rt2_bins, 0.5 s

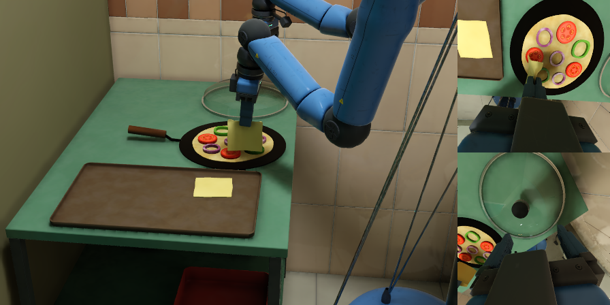R 640 -215 138, 0 0 -100, 0 -100 0, 94. L 470 113 109, 10 -2 -99, 44 -90 6, 4. Base. Camera -372 1337 786, 52 -72 -46, -81 -59 0

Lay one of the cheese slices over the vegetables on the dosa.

0 128 128 128 128 128 128 0 150 79 92 130 141 128 237 128 128 128
